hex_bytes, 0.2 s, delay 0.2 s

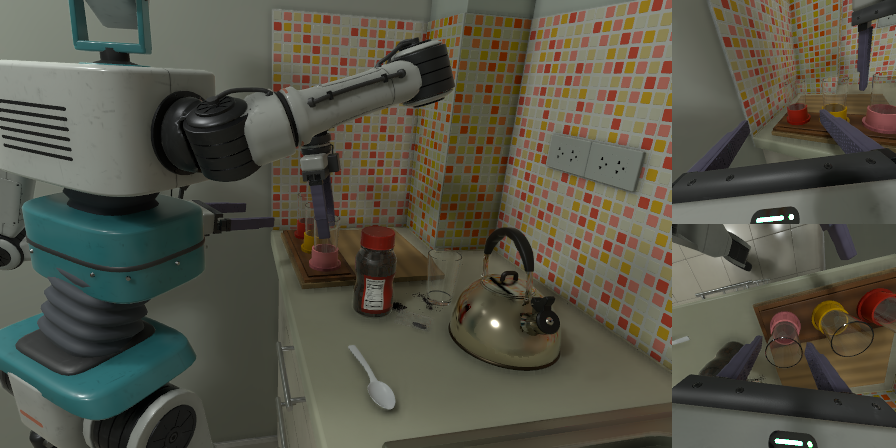R -4 316 932, 18 98 -3, 14 0 99, 78. L -189 338 1064, 76 12 63, 64 1 -77, 128. Base. Camera 437, 2 32 95, 100 -5 0

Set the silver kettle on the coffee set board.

7FA8007DB80080080063A800800800800800800000800800800
